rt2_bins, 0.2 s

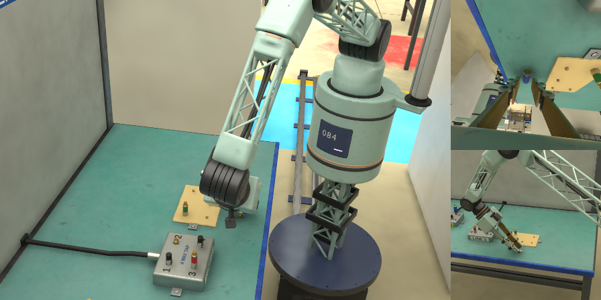R 695 -5 917, -66 -27 -70, 38 -92 0, 35. Base. Camera 1625 582 1771, -69 -49 -53, -60 80 5

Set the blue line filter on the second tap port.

0 128 128 125 128 128 128 204 128 128 128
